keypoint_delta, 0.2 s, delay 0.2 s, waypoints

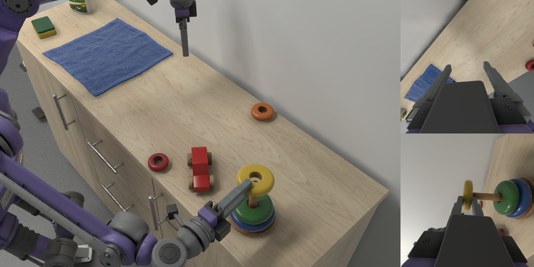R 85 775 551, 68 3 73, -3 100 -2, 22. L -62 748 1075, 3 100 1, 6 1 -100, 80. Camera 930, -2 73 68, 100 2 0

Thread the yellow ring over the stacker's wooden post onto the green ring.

R502548502502532501497521495 L574546424595484528566478524
